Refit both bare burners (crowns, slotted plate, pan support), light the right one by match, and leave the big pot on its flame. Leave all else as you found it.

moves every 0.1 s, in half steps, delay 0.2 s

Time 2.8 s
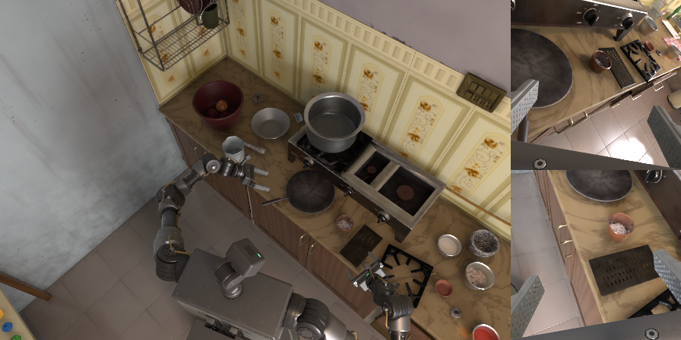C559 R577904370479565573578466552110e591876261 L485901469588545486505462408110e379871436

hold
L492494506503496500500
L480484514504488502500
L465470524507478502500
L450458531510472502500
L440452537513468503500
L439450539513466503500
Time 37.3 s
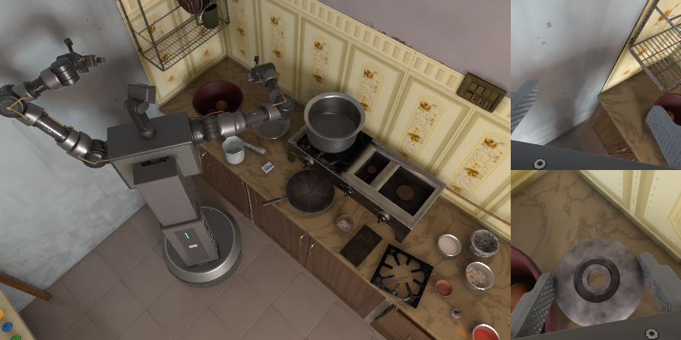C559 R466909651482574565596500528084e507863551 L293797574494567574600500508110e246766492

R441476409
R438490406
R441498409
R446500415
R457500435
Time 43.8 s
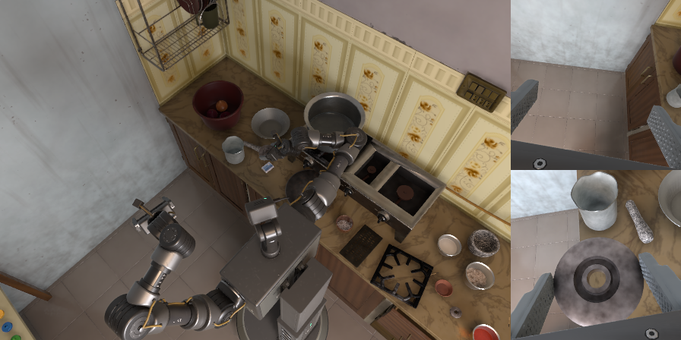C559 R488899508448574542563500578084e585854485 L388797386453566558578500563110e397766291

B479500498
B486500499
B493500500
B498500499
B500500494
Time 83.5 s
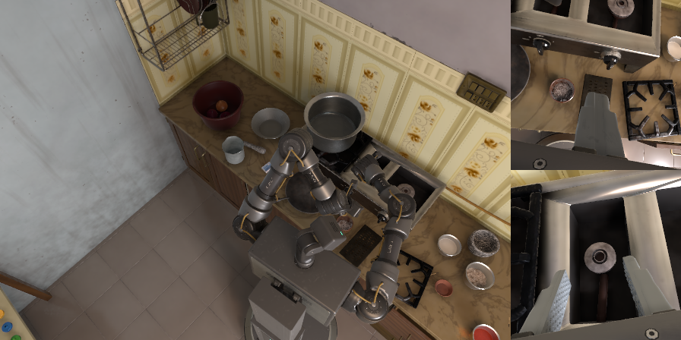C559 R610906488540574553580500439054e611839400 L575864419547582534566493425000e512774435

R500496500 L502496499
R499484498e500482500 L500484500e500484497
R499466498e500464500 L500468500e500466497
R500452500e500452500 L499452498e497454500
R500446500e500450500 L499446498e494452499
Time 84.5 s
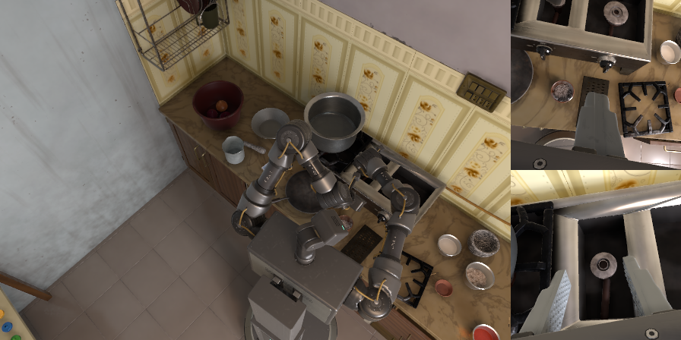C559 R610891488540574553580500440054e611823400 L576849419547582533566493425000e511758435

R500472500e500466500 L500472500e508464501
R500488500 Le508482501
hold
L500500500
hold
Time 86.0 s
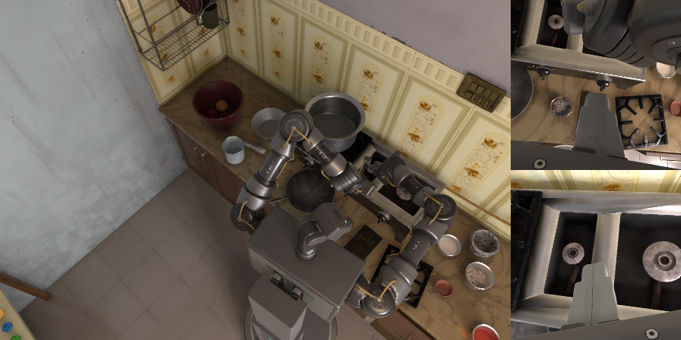C559 R622882466527579556591497460000e641811377 L588843433546582533566493425000e514760445

R555488406497478513500 L511574514e534540513
R556488408500480516500 L498582494
R555490406502482519500 L489582483502500499500
R553492407505486525500 L485580481
R552492408507490528500e535522363 L484582480
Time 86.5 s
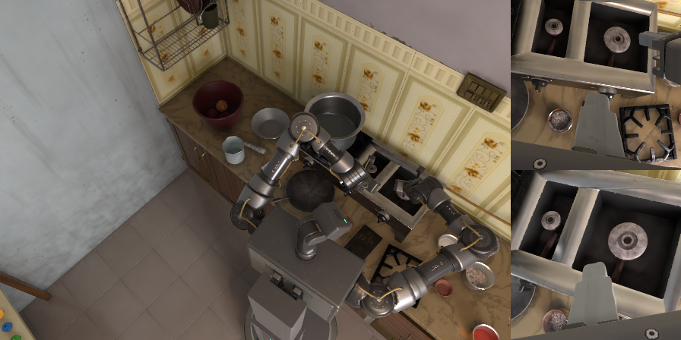C559 R636879442508581557597506478000e659813345 L592860438547582533566493425000e523772449

R546496414508494532500e525524363 L483582483
R538502420509498534500 L485582481
R529512428511504535500 L485584484
R518520436512510534500 L486582483e542556489
R504534442511516532500 L483582483
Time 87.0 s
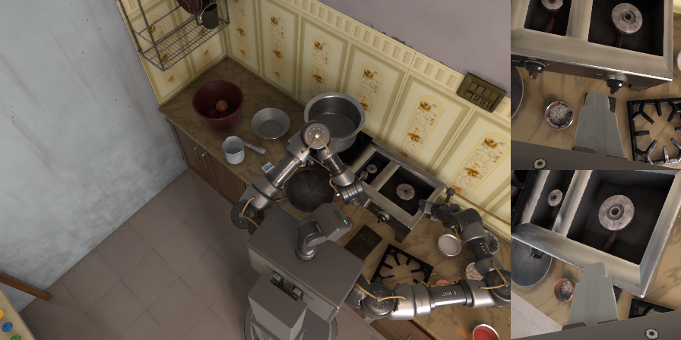C559 R648878420483576563593533485000e665821312 L589881433547582534566493425000e533786449

R491546448508520529500 L483582483e534576501
R475562453506524523500 L483582483e529594507
R460576460504526517500 L485584484e525594505
R451584468499526508500 L485582484e518598506
R446588472496524501500 L483582483e515600503
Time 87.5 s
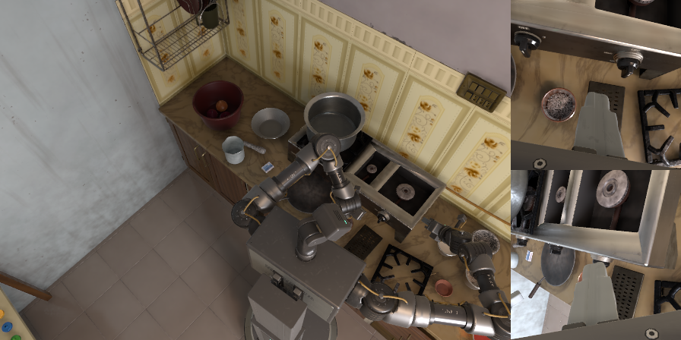C559 R646890406477565573579556474000e663831294 L585903428547582534566493425000e542806448

R441590476492522494500 L483582483
R438588478488520489500 L486582483
R438588478486518486500 L486582483e499594498
R437586480485516481500 L486582483e488604505
R437586480482514478500 L485582484e476610509
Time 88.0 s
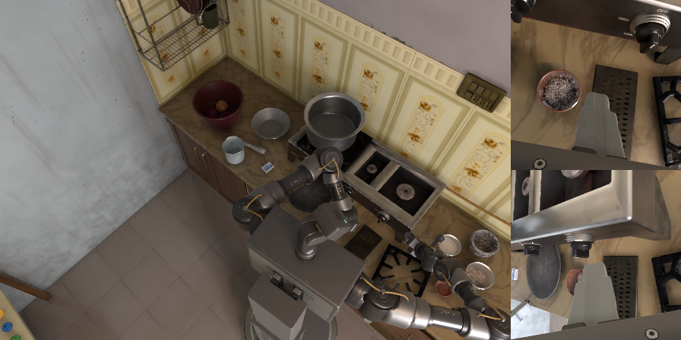C559 R632912400494570571573552456000e662843297 L581924424547582534566493425000e544830448

R437586480481514477500 L485580484e474600506
R438586478481514474500 L486572486e468592505
R438584478480512472500 L487562487e462584508
R441580479480512472500 L490546490e465566508
R446572482481510474500e456572585 L492528494e475540505
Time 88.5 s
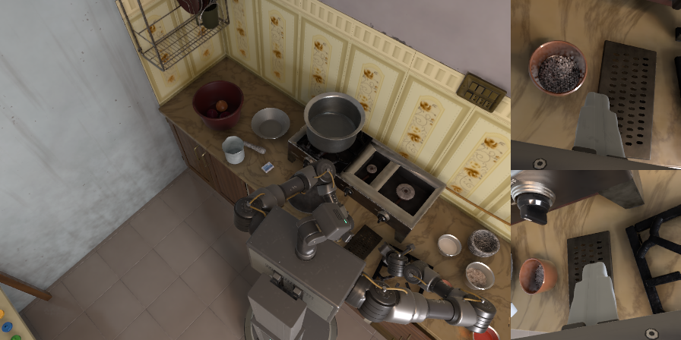C559 R615935394517579559575529440000e657864315 L578944420547582534566493425000e537855449

R458558483485508481500e463550574 L496514495e487520503
R473536489490506488500e472532551
R488518495e481520524
R495506497497500497500e492510506
R500500497499500498500e497504497
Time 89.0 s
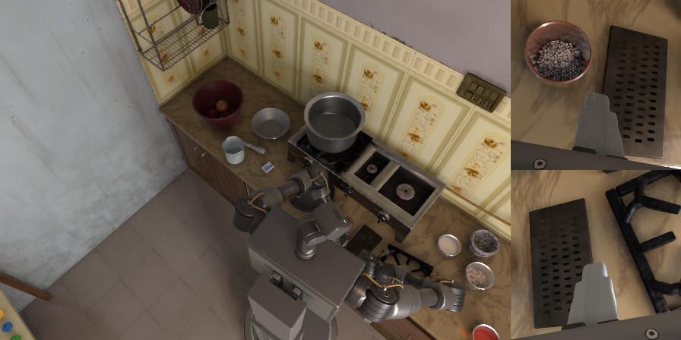C559 R604949390534582547573508432000e649876330 L576950419547582534566493425000e534861450

Re499502496 L500500500
hold
R500500503
hold
hold
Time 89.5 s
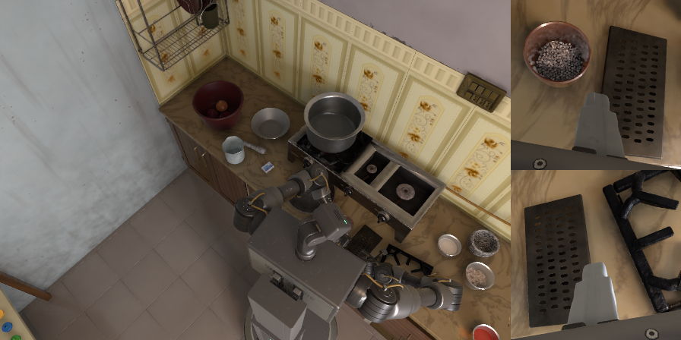C559 R604950390535582546573507432000e648876330 L577950419547582534566493425000e534861450

R506514508 L509514505
R515534519 L520534512e486514509
R525556534 L533556522e481524508
R530572543e485514523 L541570528e477534503
R526574538501500502500 L540574527499502498500e475542497
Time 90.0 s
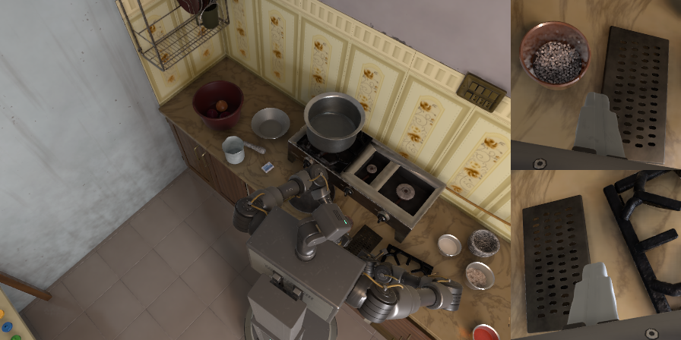C559 R606954393535581546573507432000e647878331 L579954420547582534566493425000e532863450

R517566527501500502500 L528566518e474546493
R509552514 L515552509e477542491
R502536506 L507538502e487530490
R500518500 L502520499
R500506500
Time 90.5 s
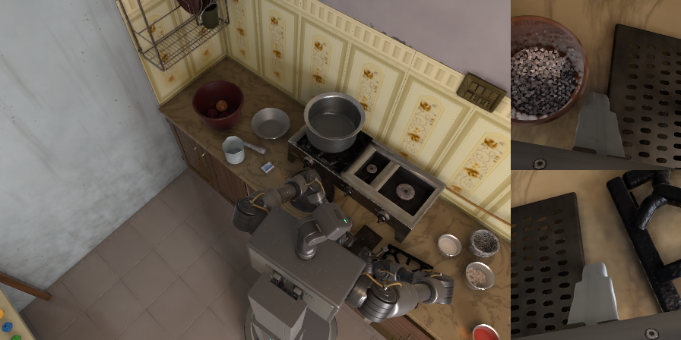C559 R611971400535582546573507432000e643881337 L587971425547582533566493425000e526873448

hold
hold
R498502501 L502502499
R497502505 L505502496501498502500
R494502508 L508502494
R490502510498500501500 L512502490500500500500
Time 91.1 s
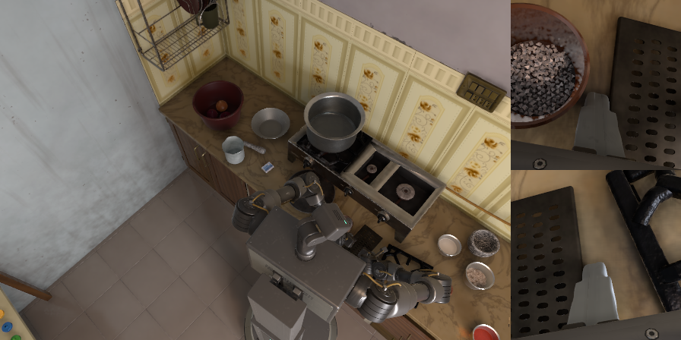C559 R611972400535581546573507432000e642882337 L587972425547582534566493425000e527874448

R490502513 L514502489
R489502515 L514502489
R489502515501500502500
hold
hold
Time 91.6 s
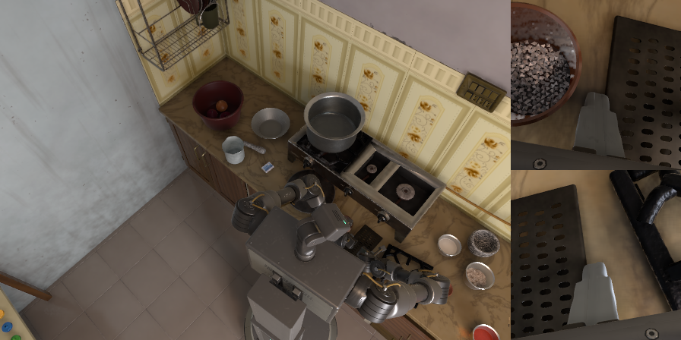C559 R610972401537582544572505431000e641884337 L588972424546581535566495425000e527875446

R484486508 L507486484
R480470504 L504470479
R477452501 L497454474
R472444497 L493446469
R467442498505498503500 L488444473
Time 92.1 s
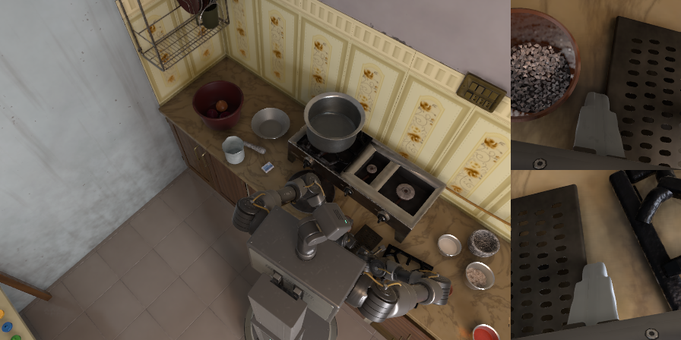C559 R609968400537582544572504431000e642883335 L587968423545582536566496425000e526875448

R463446505507498502500 L485446479498504494500
R457452514509498498500 L480452488501504492500
R451456522510500497500 L475458497504504489500
R448460525512500495500 L470462501504504489500
R446462526512500495500 L469462500503506487500
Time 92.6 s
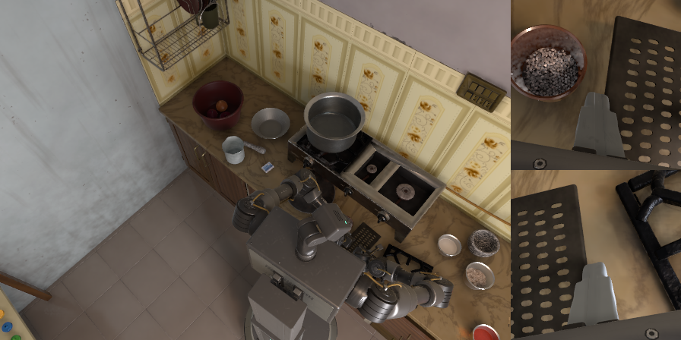C559 R602956399540579546571504430000e642883337 L580956422548579538565496424000e521875453

R446462526512500495500 L469462500503506487500e480484526
R445462524513500497500 L469462500504506489500e479488525
R448462527513500497500 L470462501504504489500
R450460528512498495500 L471460503504504489500
R454458532510496497500 L474458503502502490500
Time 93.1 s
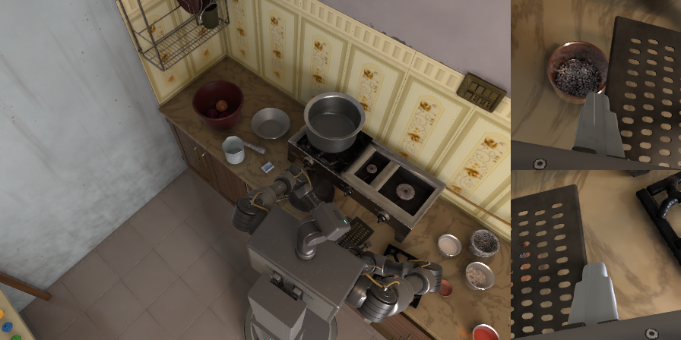C559 R592948402546573550570504429000e636883351 L571948426555573541563497422000e512875459

R458456534510494497500 L477454503502500490500
R465456536512494498500e481486544 L483454504501500492500
R469454538510492500500e487482541 L487450506501498492500
R475452539510490500500e494480533 L492450506501496492500
R477452542508488501500e497482525 L494450508499496493500
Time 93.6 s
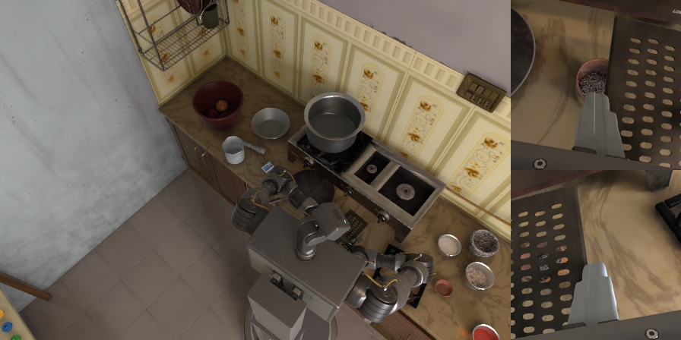C559 R585938408549568555571504430000e631882358 L563938432557568547565498424000e493885461

R480450542507486499500 L496448508499496493500
R480450542508486501500 L498450510499496493500
R481452544508486501500 L499450511499496493500
R483452545507488502500 L500452513499496493500
R487454547507488502500 L503454516499496493500
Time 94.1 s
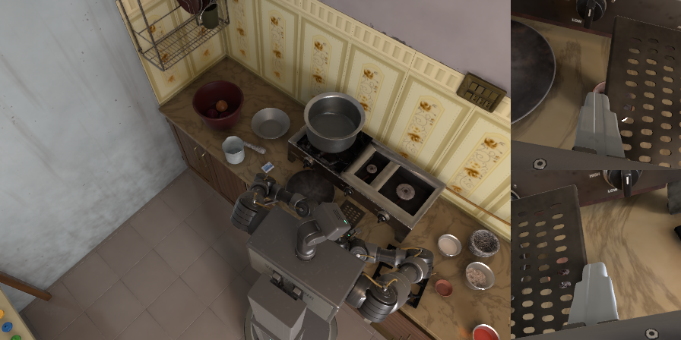C559 R583927416547565560577504436000e631880361 L560927438555564553570498429000e477893458

R490456547507488502500 L508456519498496494500
R495460551505488503500 L515460524
R499464552 L522464526496500495500
R503468552501492504500 L527470527
R506474552 L531474529496502498500
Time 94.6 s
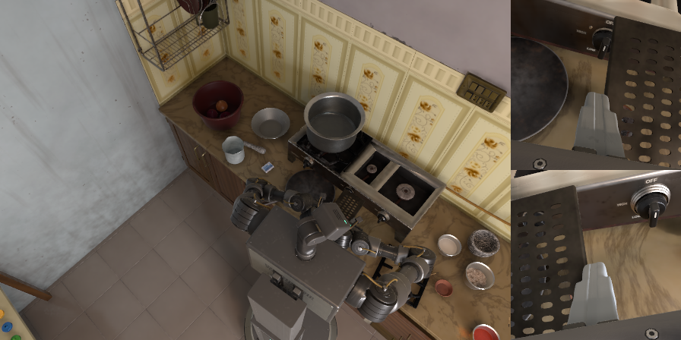C559 R585918427544564564580504440000e632879361 L560917447553563557574498433000e470896455

R512478552502494506500 L537480529493504498500
R513482551501496507500 L540484530493506498500
R516486551501496507500 L543486530493508498500
R516488551501496507500 L545488530493506498500
R518488550501498507500 L545490530493506498500
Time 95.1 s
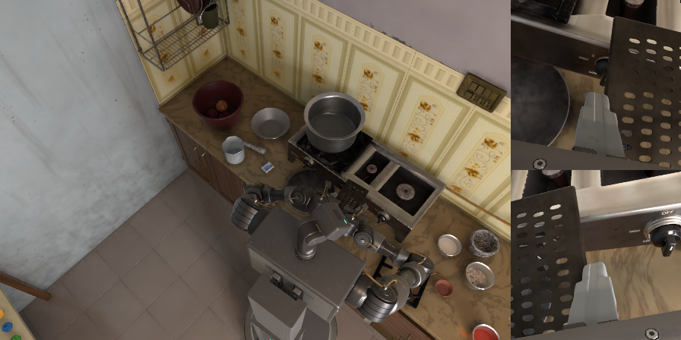C559 R591915438542567561580504440000e628887356 L566914458551567555575498434000e470901449

R517488549501498507500 L545490530494508499500
R517488549501498507500 L544492529494508499500
R518490550501498507500 L545492530493506498500
R516490551501496507500 L544492531493506498500
R517490549501496507500 L544492531494508499500
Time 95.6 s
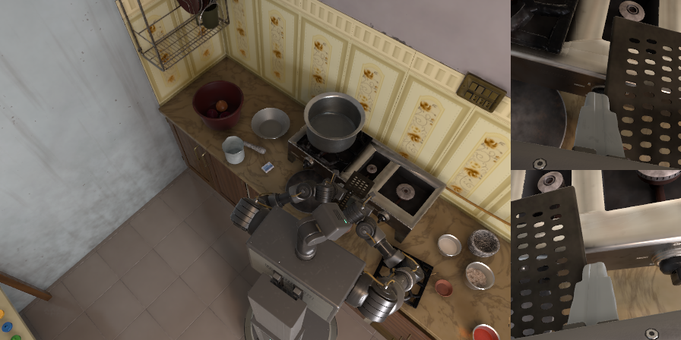C559 R599913448541571557579505438000e619895355 L574912469549570551574497433000e480907437

R517488549501498507500 L545492530494508499500
R517490549499498506500 L545492530494506499500
R518490550499498506500 L544492529492506499500
R518488550501498507500 L545492530492506499500
R518488550501498507500 L545494530494506499500e551482499
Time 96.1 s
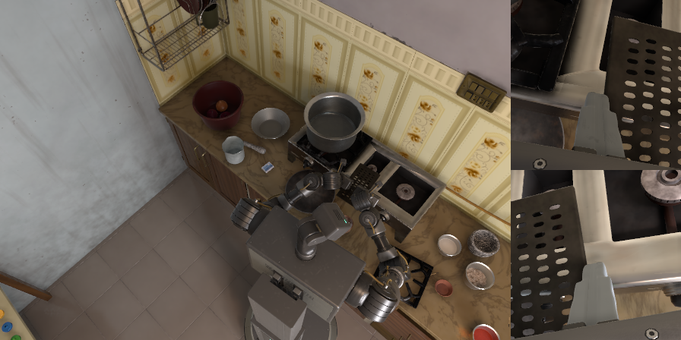C559 R607912459539575554578505437000e610897360 L583911479548574547573497431000e494906433

R517488549501498504500 L545492530494506499500e546478506
R518488550501498504500 L545492530494508499500
R518488550499498506500 L545492530494506499500
R518490550499498506500 L545492530493506501500
R518488550499500506500e475478542 L545490530494506499500
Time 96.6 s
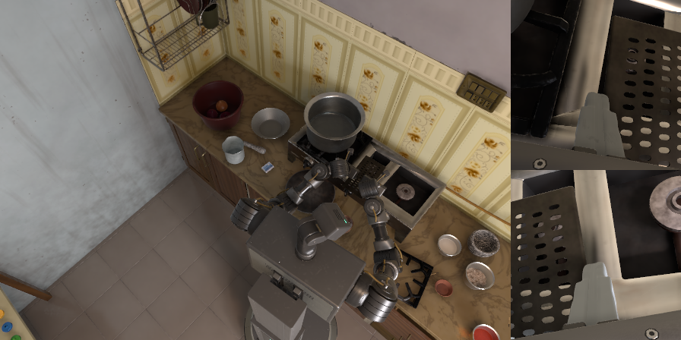C559 R615911469537578550576505436000e604894369 L591910490546578543571496430000e504899438

R518488550501500507500 L545492530494506499500
R518488550501498507500 L544492531494506499500
R518490550499498506500 L544494531492506499500
R518494547 L544500529493506498500
R514508543501498504500 L542514523494506499500
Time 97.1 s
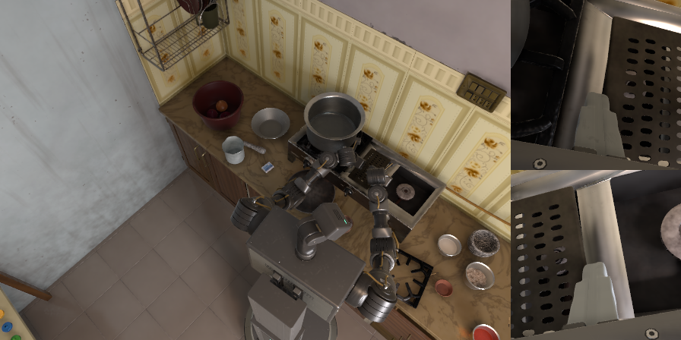C559 R623911480535581546575505434000e601887379 L599909501545581539570495429000e513889446

R510524538 L537528516
R506530529 L530534509
R501526523 L524532501
R493512516 L519518495
R489500512
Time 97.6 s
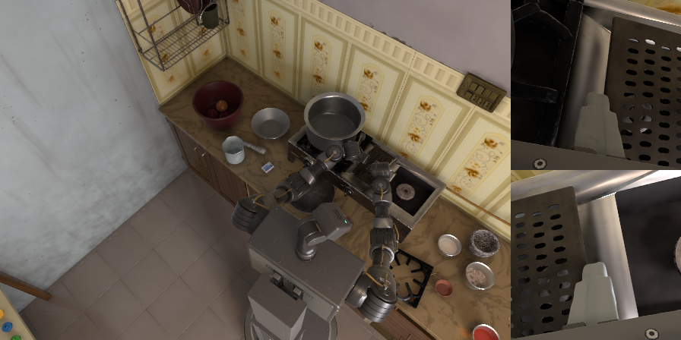C559 R629918486535582545574505433000e601881385 L605917508544582537570495428000e516882451

hold
L510496487
hold
R485498507504498502500 L511504488497506497500
R484508506504500502500 L511512485497508497500
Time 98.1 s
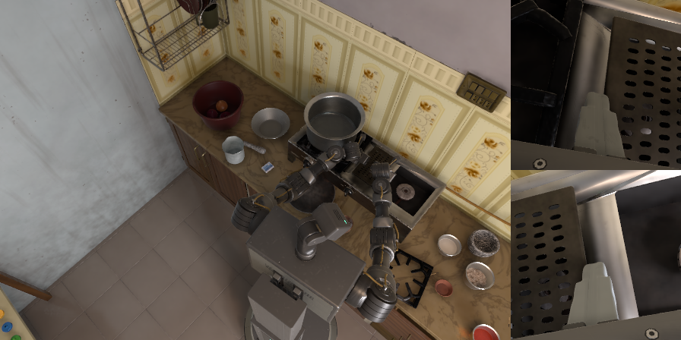C559 R629918487535582545574505433000e601880385 L605917508544582537570495429000e516881451

R484514506 L511518485
R485514507 L511518485
R486506509504498502500 L511510488
L511504485
R489500506 L510500490
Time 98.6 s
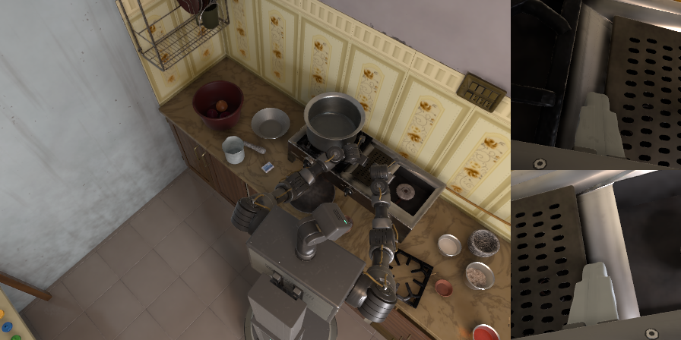C559 R628922486536582545573505432000e600881384 L605921508545582536568495427000e515882451

R494500502 L506498495
R499500498 L502496499
R505500493 L498496501
R507490489 L495488504e500502497
R506474492 L497470503
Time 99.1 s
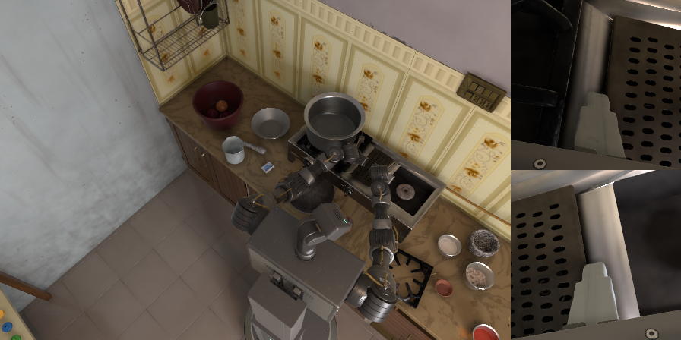C559 R628922486535582546574507433000e600882383 L605922509546582535567494426000e514882451

R500452490 L493452495
R492438484 L484438490
R482430468 L468430483
R473426455 L453426474
R472438450 L450438474
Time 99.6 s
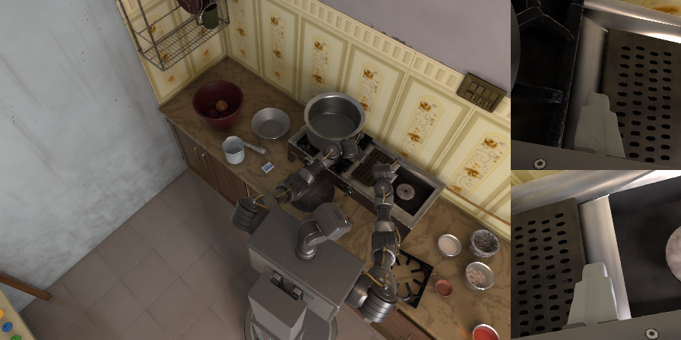C559 R628910482534582547574507433000e602884381 L602909507546582534567493426000e515883450

R480454460 L461454478
R488474476 L476476486
R496490493 L492492496
L498500501
hold
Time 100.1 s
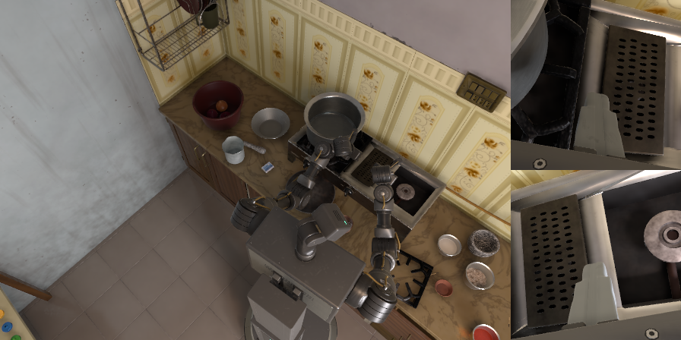C559 R623900473534582547574507433000e602888377 L593899503547581535567493426000e518887443

hold
hold
hold
R499498498
L502500499
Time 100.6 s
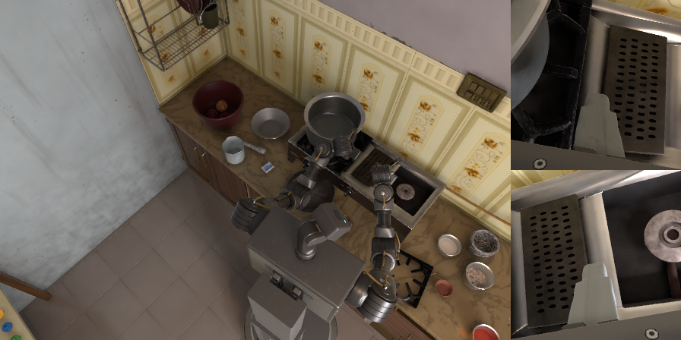C559 R623900473534582546574507433000e602888377 L593899503546582534567493426000e518887443

hold
hold
L499500498
hold
hold
B500500494
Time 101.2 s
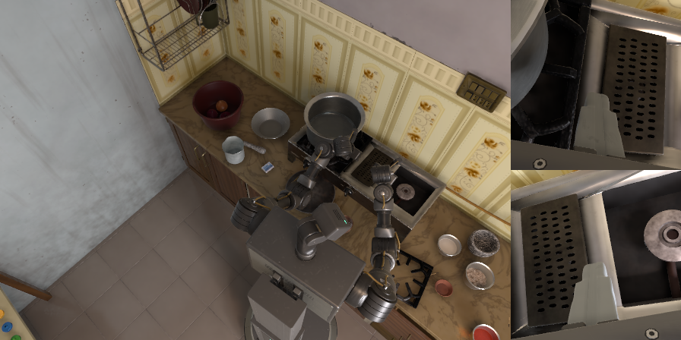C559 R623899473534582546574507433000e602888377 L593899503546582534567493426000e518887443

B500500483
B500500470
R505500496 L505498496 B500500459
L506498495 B500500449
B500500440
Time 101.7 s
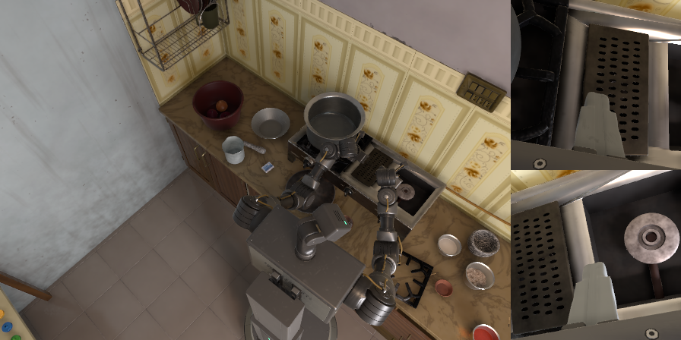C559 R633899464538582543568507427000e605888370 L605899496549582531561493421000e526887441

R500498497 L503500497500502500500 B500500434
R500498497 B500500428
B500500424
B500500422
B500500422
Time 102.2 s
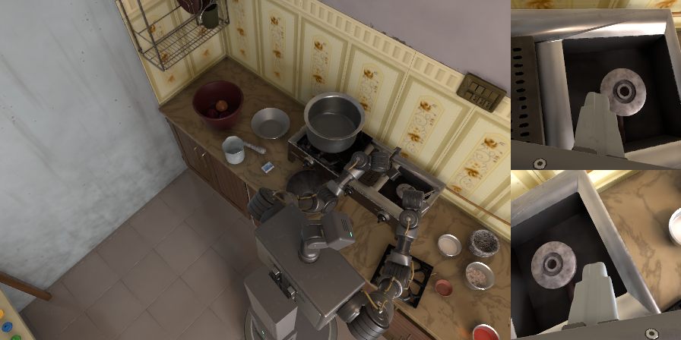C559 R660899428548582533548507412000e609888344 L642899466555582517538493408000e552887433

L499498498 B500500424
B500500428
B500500433
B500500440
L498500501 B500500450
